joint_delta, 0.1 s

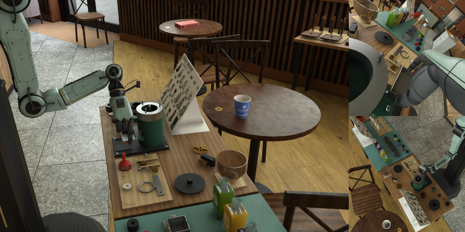R joints -18 -7 114 -39 -108 87, 428 -23 918, 2 -1 -100, 15 -99 1, 57, tips 20 5 149, 19 107 150, 8 54 75, -13 52 67. Torso joints 777. Base. Camera 481 -1254 1680, 10 87 -49, 99 -12 -1

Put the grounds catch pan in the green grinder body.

R414474468519487609485t501523499i502477500m500500501r500500500 B500500500
